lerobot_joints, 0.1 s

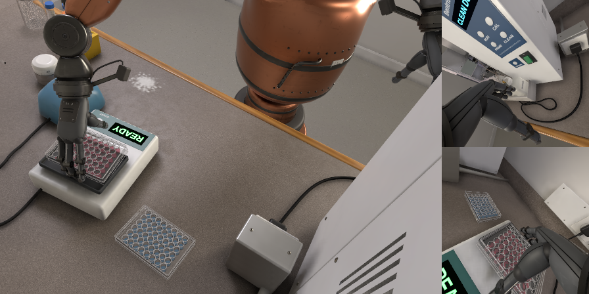R joints 50 58 -14 56 49 36 -64, 452 -638 86, 3 23 -97, 91 -41 -7, 81, tips 11 -24 97, 20 107 95, 2 97 103, -14 94 100. L joints -46 48 -22 94 -49 24 70, 547 -65 267, 0 0 -100, -100 0 0, 81, tips 13 10 103, 18 -89 104, 3 -89 105, -11 -90 102. Torso joints 293. Camera 890 -562 630, -59 25 -77, 24 96 13
{"right_j1.pos": 50.5, "right_j2.pos": 57.6, "right_j3.pos": -14.1, "right_j4.pos": 56.2, "right_j5.pos": 49.4, "right_j6.pos": 36.3, "right_j7.pos": -64.4, "right_grip.pos": 100, "right_thumb_x.pos": 10.5, "right_thumb_y.pos": -23.9, "right_thumb_z.pos": 96.9, "right_index_x.pos": 20.3, "right_index_y.pos": 107.1, "right_index_z.pos": 94.6, "right_middle_x.pos": 1.9, "right_middle_y.pos": 97.3, "right_middle_z.pos": 102.7, "right_ring_x.pos": -13.8, "right_ring_y.pos": 94.1, "right_ring_z.pos": 99.5, "left_j1.pos": -45.6, "left_j2.pos": 48.4, "left_j3.pos": -22.4, "left_j4.pos": 94.1, "left_j5.pos": -48.9, "left_j6.pos": 23.8, "left_j7.pos": 69.6, "left_grip.pos": 100, "left_thumb_x.pos": 12.6, "left_thumb_y.pos": 10.3, "left_thumb_z.pos": 103.3, "left_index_x.pos": 17.8, "left_index_y.pos": -89.0, "left_index_z.pos": 104.3, "left_middle_x.pos": 3.3, "left_middle_y.pos": -89.5, "left_middle_z.pos": 105.3, "left_ring_x.pos": -10.6, "left_ring_y.pos": -90.1, "left_ring_z.pos": 102.1, "t1.pos": 293.1}

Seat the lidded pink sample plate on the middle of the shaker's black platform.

{"right_j1.pos": 53.8, "right_j2.pos": 53.1, "right_j3.pos": -6.2, "right_j4.pos": 66.3, "right_j5.pos": 57.9, "right_j6.pos": 25.2, "right_j7.pos": -76.1, "right_grip.pos": 100, "right_thumb_x.pos": 10.6, "right_thumb_y.pos": -24.5, "right_thumb_z.pos": 96.4, "right_index_x.pos": 20.2, "right_index_y.pos": 108.4, "right_index_z.pos": 94.0, "right_middle_x.pos": 2.2, "right_middle_y.pos": 105.5, "right_middle_z.pos": 98.7, "right_ring_x.pos": -14.4, "right_ring_y.pos": 100.4, "right_ring_z.pos": 97.6, "left_j1.pos": -45.5, "left_j2.pos": 48.4, "left_j3.pos": -22.3, "left_j4.pos": 94.0, "left_j5.pos": -48.9, "left_j6.pos": 23.9, "left_j7.pos": 69.6, "left_grip.pos": 100, "left_thumb_x.pos": 12.6, "left_thumb_y.pos": 10.3, "left_thumb_z.pos": 103.3, "left_index_x.pos": 17.8, "left_index_y.pos": -89.0, "left_index_z.pos": 104.3, "left_middle_x.pos": 3.3, "left_middle_y.pos": -89.5, "left_middle_z.pos": 105.3, "left_ring_x.pos": -10.6, "left_ring_y.pos": -90.1, "left_ring_z.pos": 102.1, "t1.pos": 292.7}
